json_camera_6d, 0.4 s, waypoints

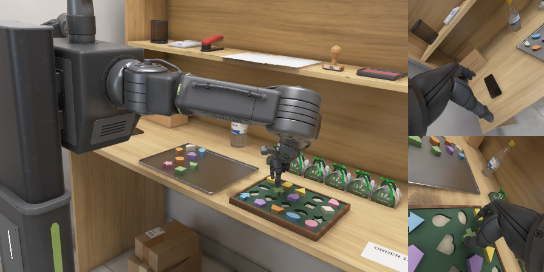R 215 134 1156, -5 94 33, -4 -33 94, 29, tips 13 11 104, 13 67 105, 5 37 61, -9 35 52, -18 32 48. L -403 -234 1426, -5 94 33, -66 22 -72, 81, tips 13 10 103, 18 -89 104, 3 -90 105, -11 -90 102, -24 -88 86. Base. Camera 552, 5 -94 -33
{"right": {"position": [0.215, 0.134, 1.156], "rotation": [-0.998, -0.033, -0.057, -0.043, -0.329, 0.943], "gripper": 0.029, "thumb": [0.013, 0.011, 0.104], "index": [0.013, 0.067, 0.105], "middle": [0.005, 0.037, 0.061], "ring": [-0.009, 0.035, 0.052], "little": [-0.018, 0.032, 0.048]}, "left": {"position": [-0.403, -0.234, 1.426], "rotation": [0.752, 0.252, -0.609, -0.657, 0.217, -0.722], "gripper": 0.081, "thumb": [0.013, 0.010, 0.103], "index": [0.018, -0.089, 0.104], "middle": [0.003, -0.090, 0.105], "ring": [-0.011, -0.090, 0.102], "little": [-0.024, -0.088, 0.086]}, "base": [0.000, 0.000, 0.000]}

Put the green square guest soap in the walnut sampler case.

{"right": {"position": [0.053, 0.095, 1.214], "rotation": [-0.956, -0.140, 0.258, 0.289, -0.300, 0.909], "gripper": 0.029, "thumb": [0.013, 0.011, 0.104], "index": [0.013, 0.068, 0.105], "middle": [0.005, 0.037, 0.062], "ring": [-0.009, 0.034, 0.055], "little": [-0.018, 0.033, 0.050]}, "left": {"position": [-0.403, -0.234, 1.427], "rotation": [0.752, 0.250, -0.610, -0.657, 0.216, -0.722], "gripper": 0.081, "thumb": [0.013, 0.010, 0.103], "index": [0.018, -0.089, 0.104], "middle": [0.003, -0.090, 0.105], "ring": [-0.011, -0.090, 0.102], "little": [-0.024, -0.088, 0.086]}, "base": [0.000, 0.000, 0.000]}
